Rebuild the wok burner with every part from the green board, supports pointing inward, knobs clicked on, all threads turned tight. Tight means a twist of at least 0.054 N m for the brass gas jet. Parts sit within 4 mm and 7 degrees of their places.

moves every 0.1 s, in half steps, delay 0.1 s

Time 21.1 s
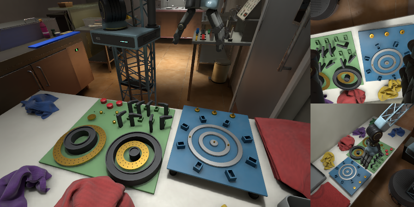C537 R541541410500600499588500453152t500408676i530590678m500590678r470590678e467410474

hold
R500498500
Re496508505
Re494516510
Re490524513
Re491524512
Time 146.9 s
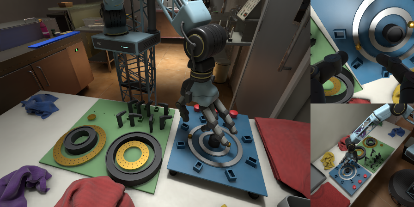C537 R528596354503600497573496432052t500462676i530624657m500537678r470621660e470455428

R392490539504490501500
R394494539504490501500
R394498539502492501500r500503497
R392498539501492503500
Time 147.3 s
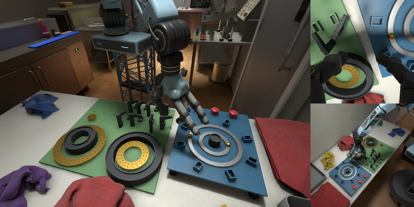C537 R506594362503600498577496437052t500462676i530624657m500537678r470621660e457445432

R392500539501492503500
R394502539502492501500
R394502539502492501500r500503497
R394504539502492501500
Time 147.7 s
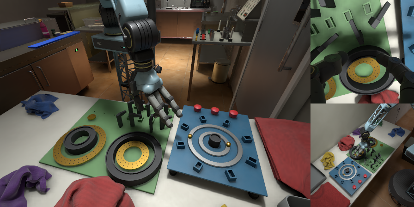C537 R484595370503600498581497441052t500462676i530624657m500537678r470620661e444438437

R394506537501492503500
R394510539501492503500r500503497
R394512539501492503500
R394514539502492501500r500503497
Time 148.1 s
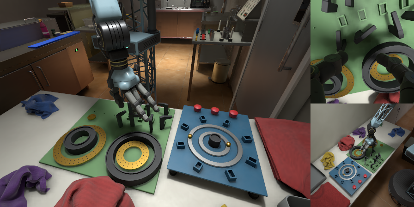C537 R463597379502600498584498446052t500462676i530624657m500537678r470619662e433434441

R393516537502492501500r500503497
R394518539502492501500r500503497
R396522538501492503500r500503497
R396526538501492503500r500504496
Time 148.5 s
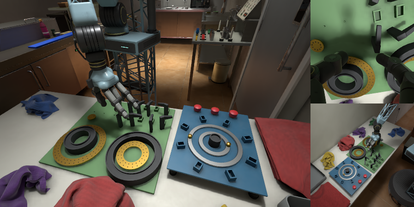C537 R441600386501600499587498451052t500462676i530624657m500537678r470616664e421432444

R399534537501492503500
R402540536502492501500r500506495
R416544531502492501500
R432546524
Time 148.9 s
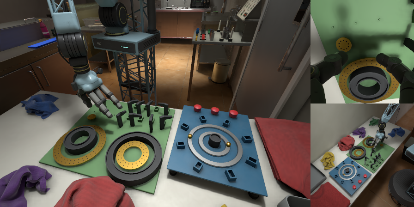C537 R422608394501600500590499457052t500462676i530624657m500537678r470617664e409435443

R457544517499496502500r500505496
R472540510r500505496
R487530506r500505496
R495520502r500504496
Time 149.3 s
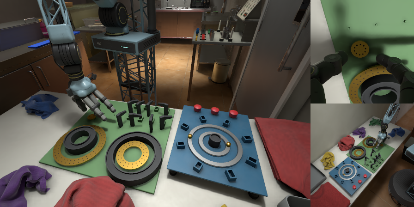C537 R415616396501600500591499458052t500462676i530624657m500537678r470622660e406440439

Rr500503497
R500502500
hold
hold
R502504501t500501500m500498500
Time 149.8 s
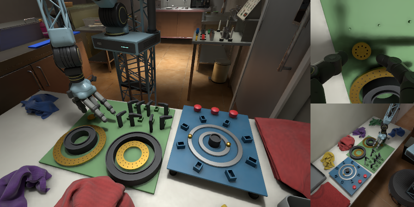C537 R415617396500600500591500458052t500462676i530624657m500537678r470624657e406441438

R503510499t500505500m500495500
R503516499m500495500
R500520500t500505500m500495500
R500516500i500500501m500495499r500499501
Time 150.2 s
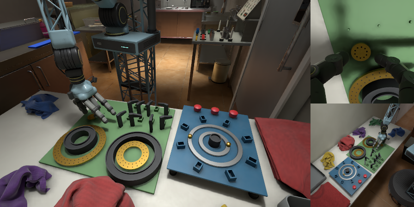C537 R415620396500600500591500458043t500465676i530624657m500532678r470625657e407443435

R500512500t500510498i500497503m500484496r500495504
Rt500501500i500500501m500498500r500501500
Ri500501499m500504501
R500500500m500508502
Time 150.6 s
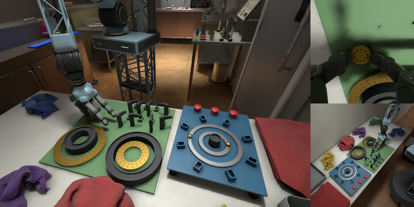C537 R415622396500600500591500458030t500470675i530624658m500524677r470623658e407444434

hold
Ri500503497
hold
Rt500503500i500503497m500496500
Rt500504500m500495500
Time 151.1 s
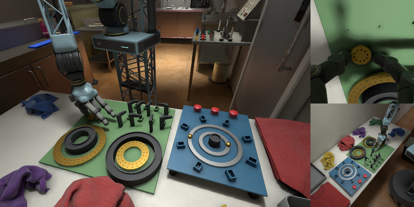C537 R415622396500600500591500458037t500469676i530622660m500529678r470625657e408444434

Rt500504500m500495500
Rt500499500m500495500
Rt500504499i500503497m500492498r500499501
Ri500502498r500497503
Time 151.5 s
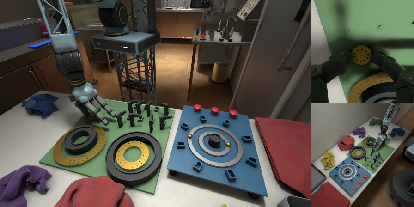C537 R415622396500600500591500458030t500471676i530621660m500524678r470625657e408444434

Rt500506499i500501499r500495504
Ri500501499m500494498r500495504
Rt500505499i500501499m500493498r500496503
Rt500505499i500501499m500493498r500497503
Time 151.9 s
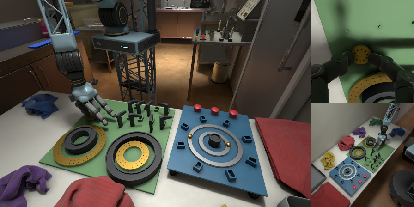C537 R415622396500600500591500458022t500475675i530619662m500521677r470619661e408444434

Rt500505499i500501499m500492498r500497503
Rt500504499m500492497r500497503
Rt500504499i500502499m500490497r500499501
R500500500t500505498m500489496r500501499
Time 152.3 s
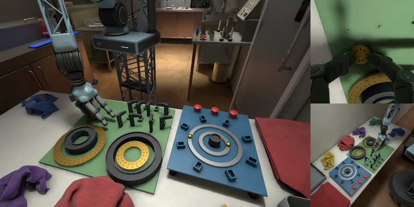C537 R415622396500600500591500458019t500477674i530617664m500519677r470617664e408444434

Rt500506498i500501499m500488496
Rt500507498i500499501m500487495
Rt500508498i500497502m500486495
Rt500509497i500498502m500485494
hold
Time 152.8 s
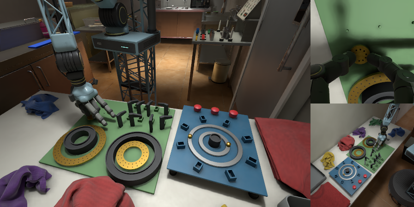C537 R415622396500600500591500458018t500476675i530616664m500518677r470614666e408444434

R499500502t500511496i500498501m500483493r500502498
R499494502i500499500m500482493
R500482500t500512495i500499501m500481492r500502498
R508456497t500513495i500496503m500480491
R520432493
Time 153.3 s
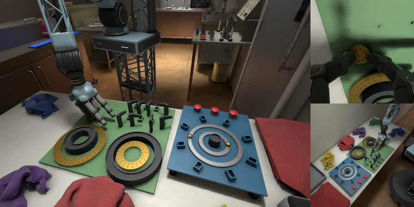C537 R415619396500600500591500458018t500476675i530615665m500518677r470611668e407441437

R543420485500496500500t500514494i500499500m500478490r500505497
R567422477500494500500t500515494i500499500m500477489
R586434468500494500500t500516494i500498501m500476489
R596446465500492500500t500517493i500495503m500475488r500499500e554480511
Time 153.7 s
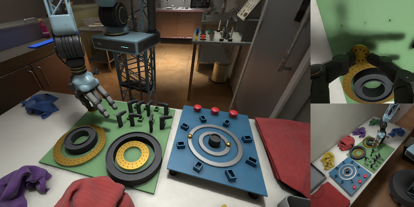C537 R425604393500600499592500461018t500476675i530611668m500518677r470614666e413432446

R598458464502492501500m500474487r500496502
R603466464502492501500t500518493m500473487r500495503
R604472462501492498500t500519492i500498501m500472486r500493504
R604478462501492498500
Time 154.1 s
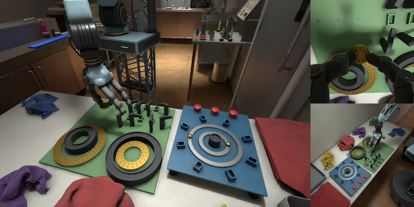C537 R446596385499600500594501466018t500476675i530607670m500518677r470610668e424431445

R604480462500492500500t500520492i500498501m500470485r500495503
R608484461498490499500t500521491i500498501m500469484r500497502
R608488461498490499500i500498501m500468483r500497502
R606490463500492500500t500522490i500498502m500467482
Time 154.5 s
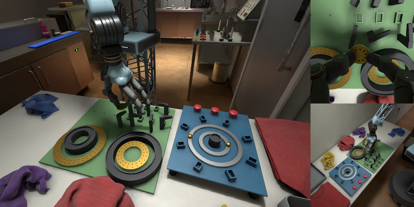C537 R468592377500600500596500472018t500476675i530605671m500518677r470604671e434434440

R606492461500492500500
R608494461499490497500t500524489i500497501m500465481r500498501
R606496461499490497500
R606498461498492499500t500525488i500498501m500463479r500498501
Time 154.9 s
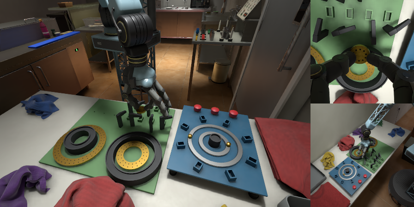C537 R490591369500600500598500478018t500476675i530601673m500518677r470602673e444440434

R608500461498492499500
R608502461498492499500t500526488i500498501m500462478r500498501
R606502463500490500500t500527487m500461477r500497501
R606504463500490500500t500528487i500498501m500460476
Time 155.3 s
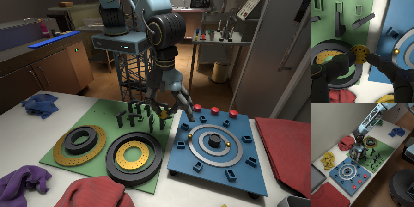C537 R511591361500600500599500484018t500477675i530600674m500518677r470600673e456449428

R608508461498492499500t500528486i500499501m500459475r500498501
R606512461499492497500
R606514463499492497500t500530485i500498501m500457473r500498501
R603516464498492499500
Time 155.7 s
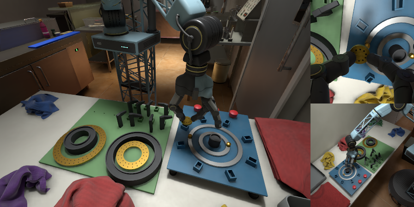C537 R533593353500600501599500490018t500477675i530598675m500518677r470598675e468462422

R593520468498492499500t500531484i500497501m500456472r500498501
R578524473498492499500
R551528480
R531526487
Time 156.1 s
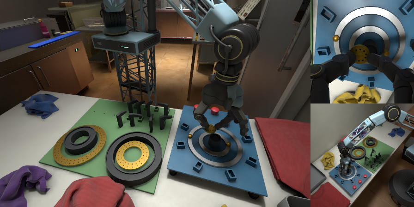C537 R551597346499600501600501495018t500477675i530595676m500518677r470596675e480476418

R513520494
R503510499
Rr500499501
hold
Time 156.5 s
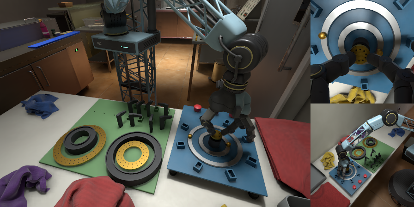C537 R554601345500600500600500495018t500477675i530595676m500518677r470596676e481479417

hold
R500500500498498499500
R502502501
R502504501496498500500
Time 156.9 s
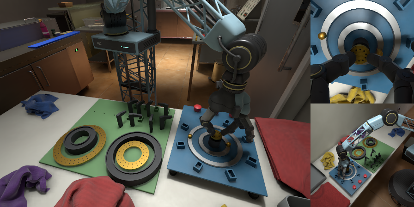C537 R554601345500600499600500496018t500477675i530595676m500518677r470595676e481478418

R502508501
R502508501
R500510500
R498512499
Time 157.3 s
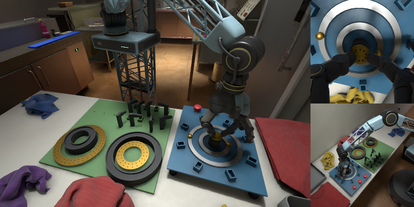C537 R555603345500600498600500497018t500477675i530595676m500518677r470595676e482479418

R497510501
hold
R500498500
hold
hold
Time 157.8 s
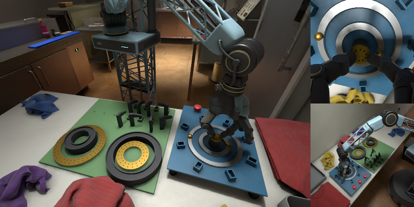C537 R555604345500600498600500497018t500477675i530595676m500518677r470595677e483479418

R497498501
hold
hold
Rt500527487i500502499m500459476r500503498
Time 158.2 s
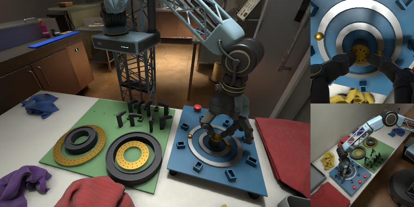C537 R554604345500600498600500497018t500477675i530595676m500518677r470595677e482479418

Rt500515494i500514493m500477489r500514492
Rt500499500i500517491m500500499r500517491
Rt500494501i500521487m500509501r500521486
Rt500493501i500516489m500510501r500517488
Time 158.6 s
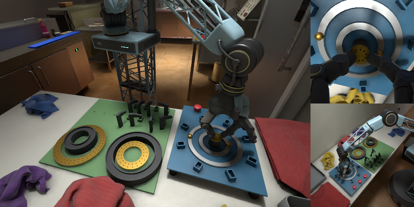C537 R554604345500600498600500497020t500476675i530612667m500520676r470612667e482479418

Ri500511491m500509502r500512490
Rt500497501i500506495m500503501
Ri500505496r500502498
R500496500r500505496
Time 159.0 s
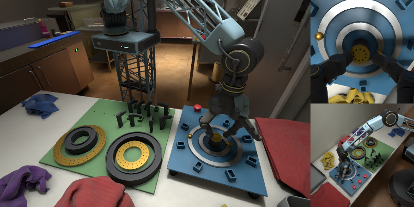C537 R554604345500600498600500497034t500470676i530622659m500528678r470620661e482479418

R500490500
R500484500r500503497
R499480502t500501500
R499484502
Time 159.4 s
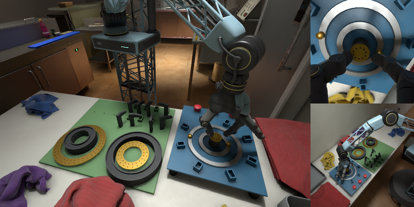C537 R554601345500600498600500497034t500470676i530625657m500527678r470625657e482478418

hold
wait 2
Rt500497501i500498502m500503501r500498502
Rt500481506i500490508m500518505r500490508
Rt500459506i500479515m500540505r500478515
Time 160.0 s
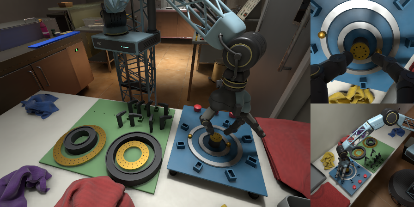C537 R554600345500600498600500497036t500469677i530624658m500529679r470624658e482477418

Rt500445499i500475516m500548500r500472517
Rt500457496i500476513m500543495r500476513
Rm500527495
Rt500486495m500513496
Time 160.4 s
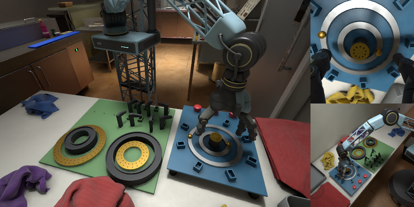C537 R554600345500600498600500497141t500418679i530596676m500582681r470595676e482477418

Rt500492497
hold
R492496499t500500499i500496501m500498500r500495501
R482492497t500504499i500494500m500495500r500494500
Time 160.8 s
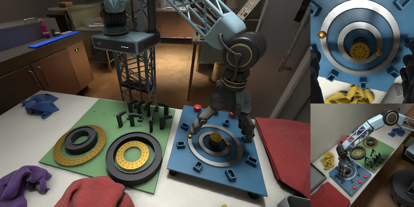C537 R554600345500600498600500497152t500408676i530591678m500590678r470591678e482477418

R461490495t500505500m500495500r500494500
R439494495t500504500i500496500m500495500r500496500
R417500492t500504500i500495500m500496500r500496500
R402504491501502498500m500497500
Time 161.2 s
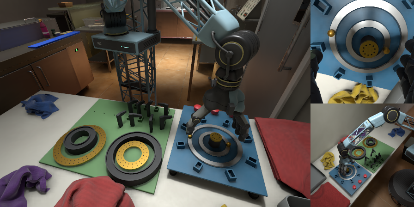C537 R545599344500600498600500497145t500414676i530584678m500583678r470583678e474472418

R395506488t500502501i500498500
R393508487t500514504i500493502m500492502r500492502
R394510490502500501500t500501500i500500499m500500499r500499500
R394514490t500507501i500496501m500496501r500496501
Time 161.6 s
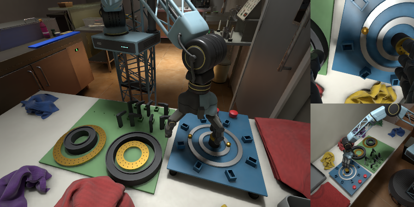C537 R524601342501600498600499496133t500421678i530578679m500577679r470578679e461466417

R394514490502500501500t500495498i500503499m500504499r500504499
R394514490t500496498r500503499
R396516491m500503499
R397518489
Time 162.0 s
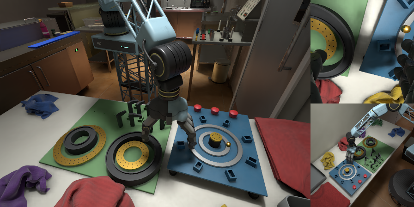C537 R503604340501600499600499496138t500419677i530580678m500580678r470580678e448464416

R402520491
R413518491502502501500
R429518493
R447516494
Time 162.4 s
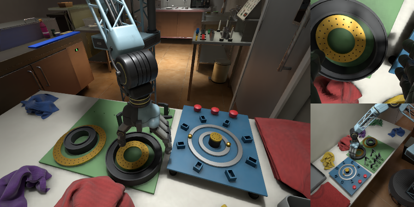C537 R484608338501600499600499495139t500418676i530580678m500581678r470580678e438464415

R462516498
R479512498500500500500
R491508501
hold
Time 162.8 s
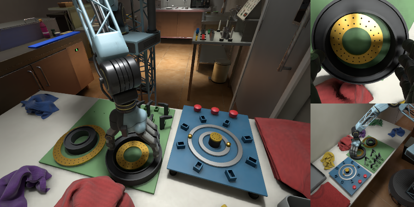C537 R477611337501600500600499495139t500418676i530580678m500581678r470580678e435466414

hold
R500500500
hold
hold
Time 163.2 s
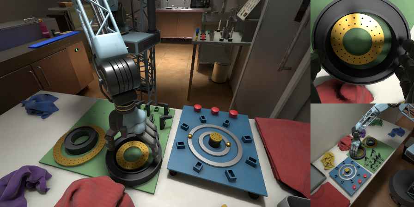C537 R477611337500600500600499495139t500418676i530580678m500581678r470580678e435466414

R500504500500496500500
R500510500500492500500
R500520500500492500500
R500522500500494500500
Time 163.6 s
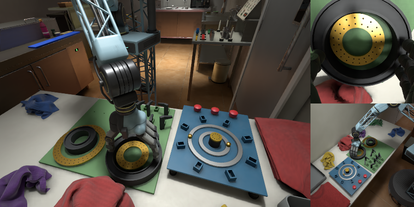C537 R477613337500600500600500499140t500418676i530580678m500581678r470580678e435467413

R499518502
R499512502
R499506502
hold
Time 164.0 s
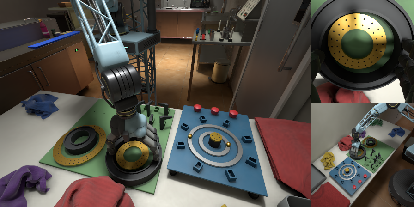C537 R477615337500600500600500501140t500417676i530580678m500581678r470580678e435469412

hold
Rt500506500i500497500m500496500r500496500
Rt500507500i500495500m500494500r500495500
R500502500r500495500
Ri500495500m500494500r500495500
Ri500495500m500494500r500495500
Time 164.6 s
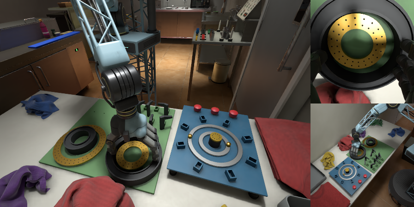C537 R477615337500600500600500501128t500423676i530575678m500574678r470574678e435469412

Rt500497500i500495500m500494500r500495500
Ri500495500m500498500r500494500
R497502501i500495500m500499501r500494500
Ri500494500r500494500
Ri500494500r500494500
